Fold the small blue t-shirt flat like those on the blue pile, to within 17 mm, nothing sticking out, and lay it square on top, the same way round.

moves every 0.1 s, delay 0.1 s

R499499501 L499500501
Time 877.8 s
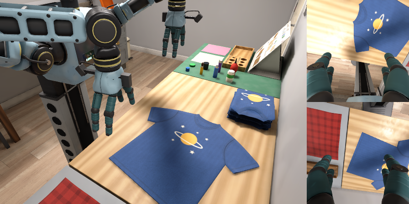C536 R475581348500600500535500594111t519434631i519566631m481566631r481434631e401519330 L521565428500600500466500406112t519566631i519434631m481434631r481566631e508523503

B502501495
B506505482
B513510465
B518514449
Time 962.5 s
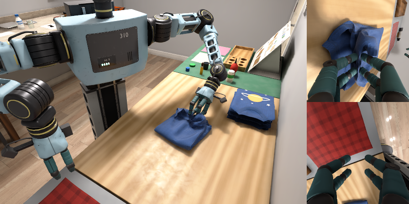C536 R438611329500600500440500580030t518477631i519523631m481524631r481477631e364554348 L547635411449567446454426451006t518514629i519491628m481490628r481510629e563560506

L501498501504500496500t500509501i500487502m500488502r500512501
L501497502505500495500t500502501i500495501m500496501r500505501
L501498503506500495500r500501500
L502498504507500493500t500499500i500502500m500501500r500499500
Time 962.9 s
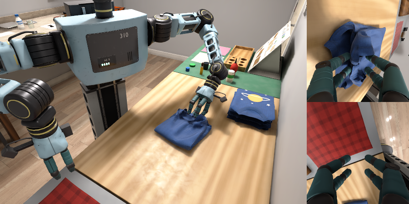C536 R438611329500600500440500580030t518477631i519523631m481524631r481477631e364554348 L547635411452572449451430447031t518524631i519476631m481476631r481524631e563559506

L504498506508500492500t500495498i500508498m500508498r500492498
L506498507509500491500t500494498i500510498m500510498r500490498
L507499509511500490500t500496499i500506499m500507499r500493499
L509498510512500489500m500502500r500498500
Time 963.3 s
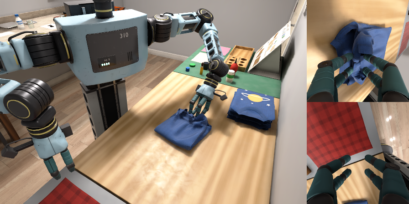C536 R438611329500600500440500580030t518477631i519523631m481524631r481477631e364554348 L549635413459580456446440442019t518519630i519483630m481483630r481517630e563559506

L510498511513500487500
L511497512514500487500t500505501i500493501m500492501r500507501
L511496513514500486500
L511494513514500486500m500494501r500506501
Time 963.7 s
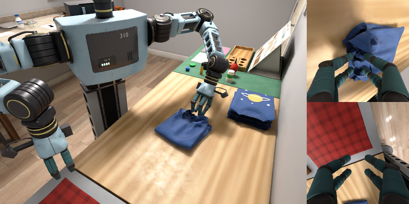C536 R438611329500600500440500580030t518477631i519523631m481524631r481477631e364554348 L552635417469590468439456434022t518520630i519482630m481481630r481519630e563558506

L511491512514500486500
L510487510513500487500
L507483508513500488500
L504479505512500488500
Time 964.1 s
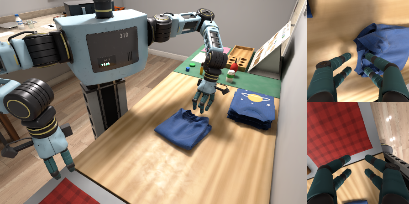C536 R438611329500600500440500580030t518477631i519523631m481524631r481477631e364554348 L556632421483597482434475429029t518523631i519478631m481477631r481523631e564558505

L500476501512500489500
L495475496512500489500
L492475493511500489500
L493482493508500492500
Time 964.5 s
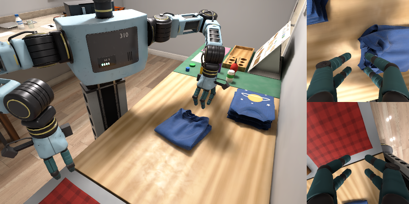C536 R438611329500600500440500580030t518477631i519523631m481524631r481477631e364554348 L556625421495600494432492427029t518523631i519478631m481477631r481523631e567558500

L495489496505500495500
hold
hold
hold
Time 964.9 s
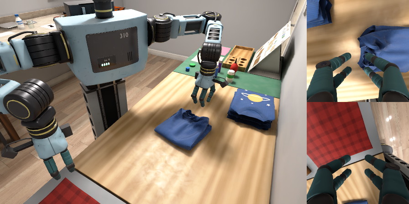C536 R438611329500600500440500580030t518477631i519523631m481524631r481477631e364554348 L555621420500600500432500427029t518523631i519478631m481477631r481523631e570558494

hold
L493502495501500499500
L487504489502500498500
Re500500501 L481505485504500497500e513500465
L478505483504500497500e514499459
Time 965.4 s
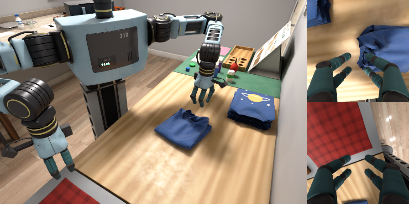C536 R438611329500600500440500580030t518477631i519523631m481524631r481477631e364554348 L553622418501600501432502427029t518523631i519478631m481477631r481523631e572559491

L477506483505500496500
L477506483505500495500
L477507483505500495500
L477507482505500495500
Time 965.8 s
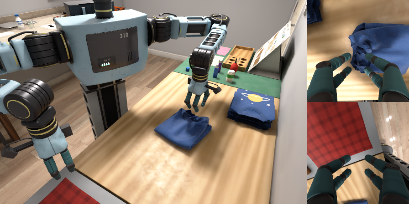C536 R438611329500600500440500580030t518477631i519523631m481524631r481477631e364554348 L547624413505600507432508427029t518523631i519478631m481477631r481523631e576559478

L476508482505500495500
L476509481506500494500
L476510482506500494500
L477511483506500494500
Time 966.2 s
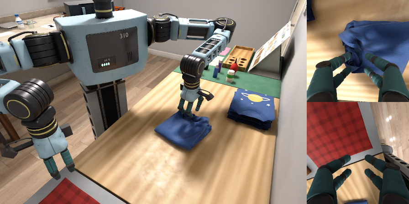C536 R438611329500600500440500580030t518477631i519523631m481524631r481477631e364554348 L540626407511599513433517428029t518523631i519478631m481477631r481523631e577560462

L482511487504500495500
L487511492503500497500
L493511496
L498511499
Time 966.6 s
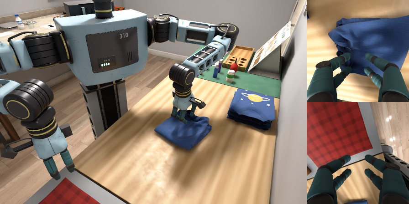C536 R438611329500600500440500580030t518477631i519523631m481524631r481477631e364554348 L534630402517597519434526429029t518523631i519478631m481477631r481523631e575562447

L500511501
L501511503
L503508504
L505506506
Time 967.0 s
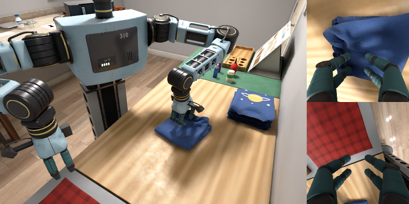C536 R438611329500600500440500580030t518477631i519523631m481524631r481477631e364554348 L533634402517597519434526429029t518523631i519478631m481477631r481523631e575564447

L507504509
L509503512
L511502513
L512501514
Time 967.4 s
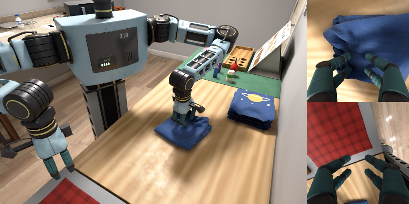C536 R438611329500600500440500580030t518477631i519523631m481524631r481477631e364554348 L535635404517597519434526429029t518523631i519478631m481477631r481523631e575564449

L512501514
L512501514
L512501514
L512501514
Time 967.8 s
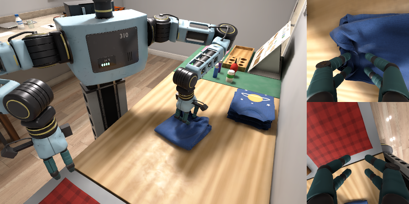C536 R438611329500600500440500580030t518477631i519523631m481524631r481477631e364554348 L539635408517597519434525429029t518523631i519478631m481477631r481523631e576564455

L512501514
L512501514
L512502514
L512502514
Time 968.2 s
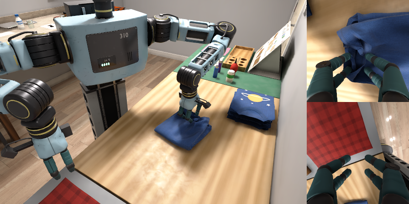C536 R438611329500600500440500580030t518477631i519523631m481524631r481477631e364554348 L543636412517597519434525429029t518523631i519478631m481477631r481523631e577563462

L512502514
L512502514
L512502514
L512502514
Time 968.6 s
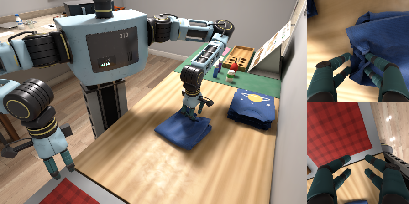C536 R438611329500600500440500580030t518477631i519523631m481524631r481477631e364554348 L547637416517597519434525429029t518523631i519478631m481477631r481523631e577563468

L512501514
L511501514
L511501514
L511501514
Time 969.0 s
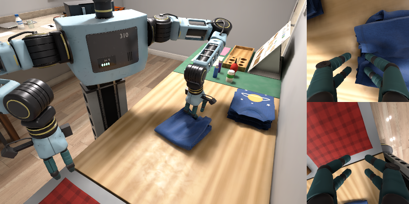C536 R438611329500600500440500580030t518477631i519523631m481524631r481477631e364554348 L550637420517597519434525429029t518523631i519478631m481477631r481523631e576563474

L512501513
L511500512
L510499511
L508498510
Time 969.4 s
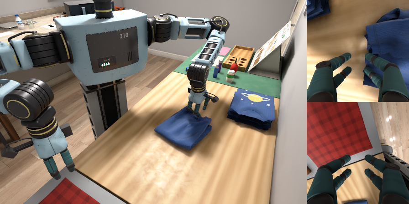C536 R438611329500600500440500580030t518477631i519523631m481524631r481477631e364554348 L554637425517597519434525429029t518523631i519478631m481477631r481523631e575562482

L508495508499500501500
L507492507498500501500
L506489505497500502500
L504487504497500502500
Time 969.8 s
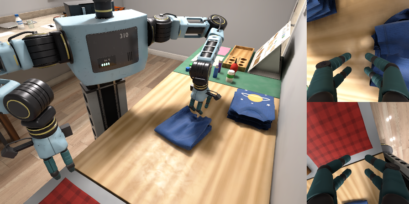C536 R438611329500600500440500580030t518477631i519523631m481524631r481477631e364554348 L557636427516597518434524429029t518523631i519478631m481477631r481523631e573561487

L503486502497500503500
L501486501497500503500
L500485499497500503500
L498484497497500503500
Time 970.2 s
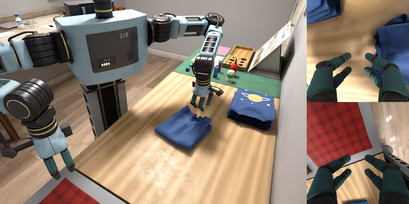C536 R438611329500600500440500580030t518477631i519523631m481524631r481477631e364554348 L558632427513598515433520428029t518523631i519478631m481477631r481523631e572560490

L497483496496500503500
L495482494496500504500
L494482494496500504500
L494483493496500504500
